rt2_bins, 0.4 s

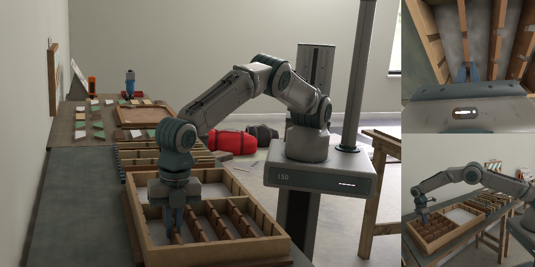R 685 -290 33, 1 0 -100, -46 89 0, 8. Base. Camera 1538 -55 502, -94 -20 -26, -22 97 5

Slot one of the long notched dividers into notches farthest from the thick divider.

0 128 128 132 128 128 128 205 128 128 128
